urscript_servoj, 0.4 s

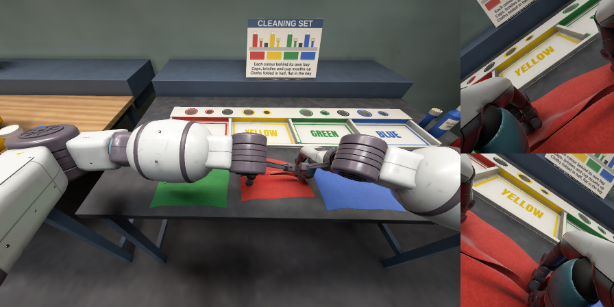R joints 84 70 -64 137 38 -78 71, 594 -256 26, 1 0 -100, 100 -8 1, 0, tips 24 54 151, 32 72 154, 6 67 152. L joints 106 28 -88 126 37 -95 90, 603 -68 25, 1 0 -100, -100 7 -1, 50, tips 21 -23 153, 30 -93 155, 6 -93 154. Torso joints 351. Base. Head 0 46. Camera 241 0 502, 70 0 -72, 0 -100 0
servoj([1.4624, 1.2167, -1.1129, 2.3872, 0.6668, -1.3693, 1.2416]) # right
rq_move(255) # right
set_thumb([0.024, 0.054, 0.151]) # right
set_index([0.032, 0.072, 0.154]) # right
set_middle([0.006, 0.067, 0.152]) # right
servoj([1.8499, 0.4877, -1.5419, 2.1955, 0.6396, -1.6494, 1.5747]) # left
rq_move(148) # left
set_thumb([0.021, -0.023, 0.153]) # left
set_index([0.030, -0.093, 0.155]) # left
set_middle([0.006, -0.093, 0.154]) # left
set_torso([0.351])
set_base([0.000, 0.000, 0.0000])
set_head([-0.0008, 0.7986])

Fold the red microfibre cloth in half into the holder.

servoj([1.4583, 1.2152, -1.1155, 2.3852, 0.6607, -1.3674, 1.2422]) # right
set_thumb([0.025, 0.080, 0.139]) # right
set_index([0.029, 0.051, 0.146]) # right
set_middle([0.006, 0.061, 0.149]) # right
servoj([1.8435, 0.4879, -1.5460, 2.1918, 0.6309, -1.6449, 1.5741]) # left
rq_move(147) # left
set_base([0.000, 0.000, -0.0001])
set_head([0.0009, 0.7986])
